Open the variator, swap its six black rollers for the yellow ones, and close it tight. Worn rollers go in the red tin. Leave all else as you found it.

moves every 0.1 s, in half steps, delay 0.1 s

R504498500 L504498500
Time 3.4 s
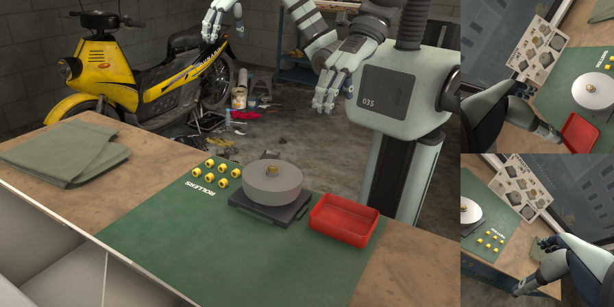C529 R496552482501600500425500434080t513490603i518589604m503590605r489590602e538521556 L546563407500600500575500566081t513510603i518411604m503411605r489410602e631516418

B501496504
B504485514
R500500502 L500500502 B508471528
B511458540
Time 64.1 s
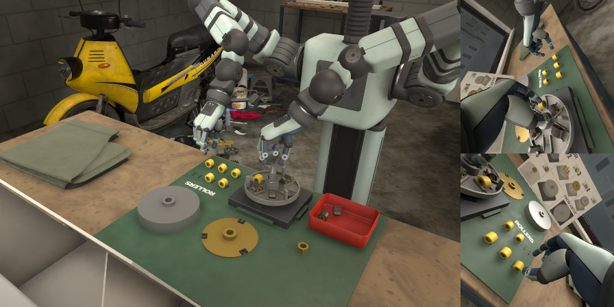C529 R486617456499600500443499418015t513520604i513559605m505536562r491534555e480536532 L523607428500600493600500491014t513479605i513441605m506463562r491466555e612528426

R500522504500500498500 L500516500
R500544504t500501500 L498532500t500498500i500501500
R500550504t500505500i500496500e481532483 L498538500t500495500i500505500e485524483
R502538500t500508500i500492500 L500530500t500495500i500508500
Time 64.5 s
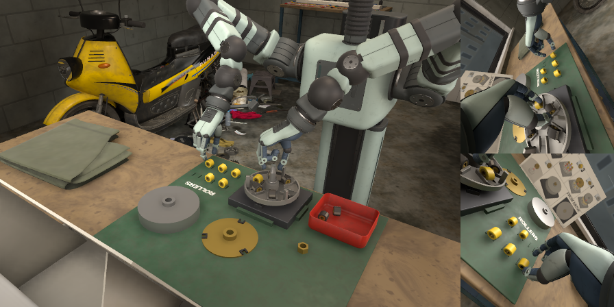C529 R486623456500600500443500418015t513520604i513559605m505536562r491534555e478539531 L522612428500600493600500492013t513478605i513442605m506463562r491466555e610530425

R502522500500502500500t500506500i500493500 L502518500500502500500t500495500i500505500
Rt500505499i500496499 Lt500495500i500505500
Rt500499500i499500500 Lt500498499i500502499
R502498502t500499500i500499500 Lt501493498i501507498m500500499r500500499
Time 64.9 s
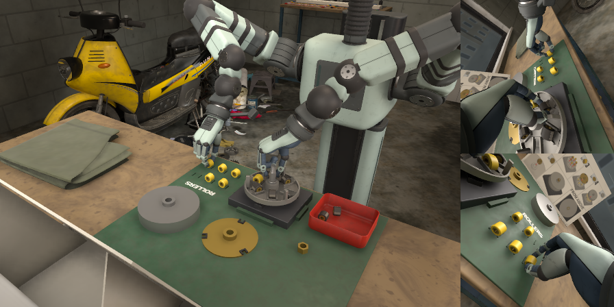C529 R486627456500600500442500419005t513526604i513552605m505536562r491534555e477542529 L522615428500600493600500491006t513474605i513448606m506463562r491466555e609532423

Rt500505499i501493499m500500499r500500499 Lt501488496i502512496m500500497r500500497
Rt501512496i502488496m500500497r500500497 Lt501485495i502514495
R502494502t501515495i502486495 L502494502i502512495m500500497
R502488502m500500497 L502488502t501484495i502513495m500500497r500500498
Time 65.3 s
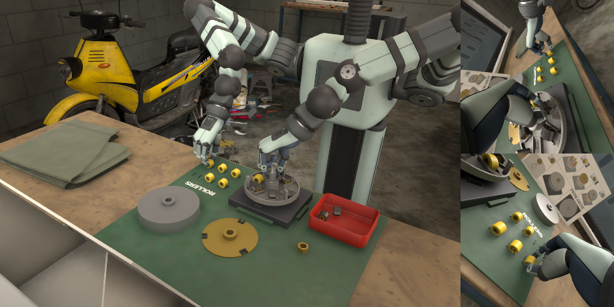C529 R486627456500600500442500419003t513527604i513550605m506536560r491534554e477542529 L522615428500600493600500491004t513473604i513450605m506463560r491466553e609532423

R502472502t501514496i502487495m500500497r500500498 L502472502r500500498
R502454502r500500498 L502456500m500500497r500500498
R504422502498500502500m500500497r500500498 L506432498
R506396500496500504500t502514495r500500498 L514416489502502500500m500500498r500499498
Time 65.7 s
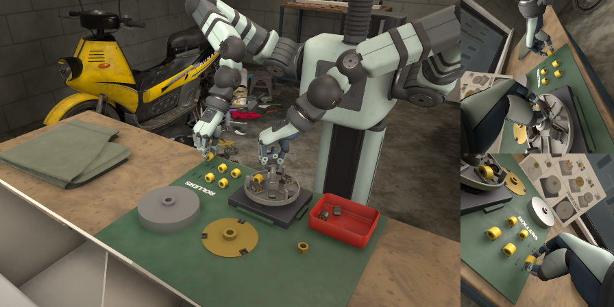C529 R486620456500600500442500419003t512528604i513550605m506536557r491534551e478539531 L522608428500600493600500491003t512472604i513450605m506463556r491466550e610530425

R514392493494500506500 L536430466m500500498
R527406481494500508500m500500498r500501498 L559460441502504500500
R552440451494500508500e544458452 L578486420504504500500m500500498r500499498
R574474424492500508500e554462409 L586496408506504500500
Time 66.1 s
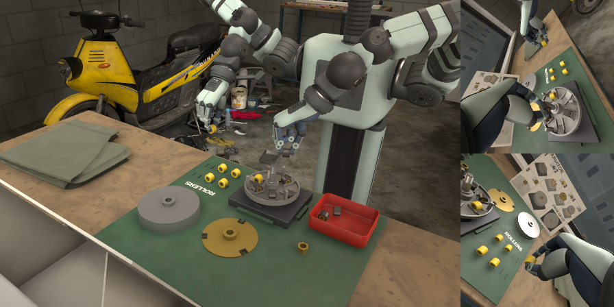C529 R489599454495600495442493419002t513528604i513550605m506536555r491534549e485530536 L530596419500600494599500489003t512472604i513450605m506463554r491465549e621526426

R590494412492500510500m500501498r500501499e569466387 L590502404504504500500
R594496409490500510500e583472384 L590502408504506500500
R596496411490500510500e589484388 L586504416
R596498411490500510500e595496395 L578512424502504498500
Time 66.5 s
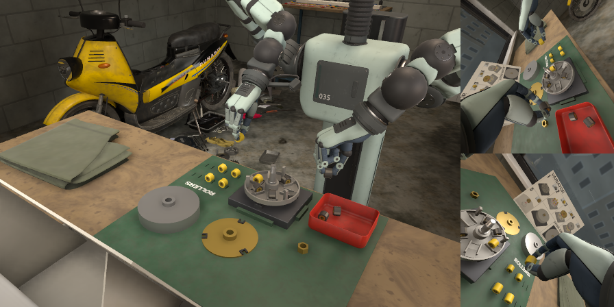C529 R507598435488599490443485419003t513528604i513550605m506537553r491535548e499522515 L549597399499600498599501485003t512472604i513450605m506463553r491464547e636531422

R594500413490500510500r500501499e599508403 L554540449502504498500
R588504416490500510500e596518415 L527566473
R567522435492500506500 L508566492502502498500
R544544458494500504500 L502552500
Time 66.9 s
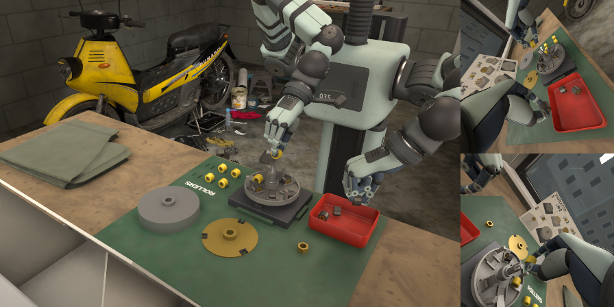C529 R527598416481597485444477420003t513528604i513550605m506537553r491536547e520523495 L559606389500600500599500483003t512472604i513450605m506463553r491464547e641536419

R519550483 L498526506
R506544498
R500526504
hold
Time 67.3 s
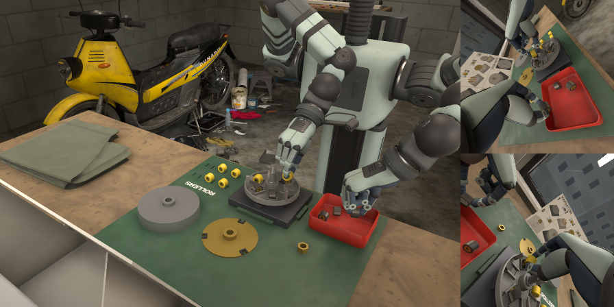C529 R531608412480597483444475421003t513528604i513550605m506537553r491536547e527529486 L559611389500600500598500482003t512472604i513450605m506463553r491464547e640539417

hold
R500500502
Lt503485495m500499499
hold
R498498504 L496498504
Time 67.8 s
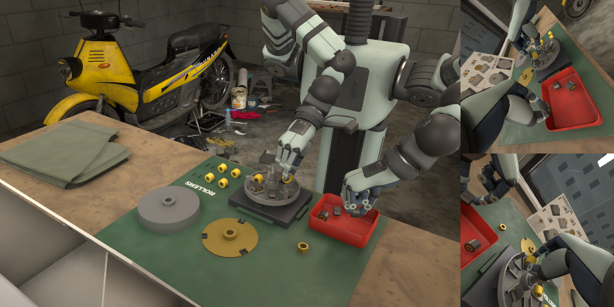C529 R531609412480597483444475421003t513528604i513550605m506537553r491536547e527529485 L559611389500600500598500483003t513472604i513450605m506462553r491464547e640539417

R496498506
hold
hold
hold
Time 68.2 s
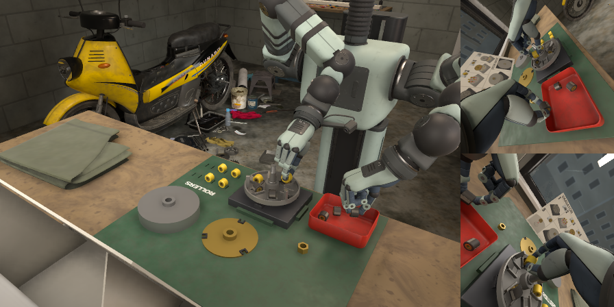C529 R530609412480597483444475421003t513528604i513550605m506537553r491536547e527529486 L558611389500600500598500483004t513472604i513450605m506462552r491464547e640539417

R500514502496498504500 L500512502
R502528502492498506500 L498526502
R502530502 L498542502
R500522504 L498550502
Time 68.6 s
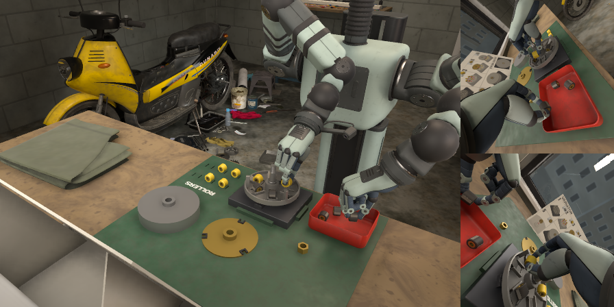C529 R531613412478595480446471421003t513528604i513550605m506537553r491536547e528531484 L558615389500600500598500483004t513472604i513450605m506462552r491464547e639540416

R504518510 L500544502
R509514516 L500530504t501489496i502510496
R502510508512500493500 L500512504t500496499i500504499
R496506498521500485500t502510497i502490497 L500504504t500501500i500499500
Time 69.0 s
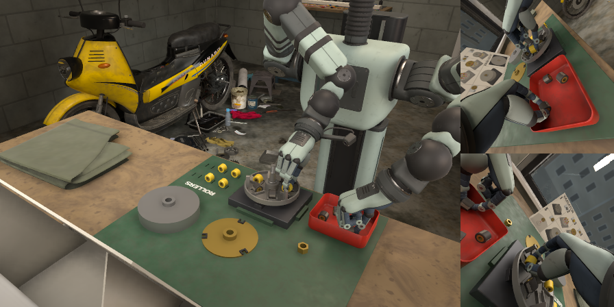C529 R532617414478596480446471421003t513528604i513550605m506537553r491536547e529533482 L558624389500600500598500482004t513472604i513450605m506462552r491464547e638543414

R494504496517502487500t500503499i500496499
R496500498506502494500t500499500i500499500 Lt500501500i500499500
Ri500500499 L500498502i500499500
Rt500499500i500501500 Lt500503500i500497500
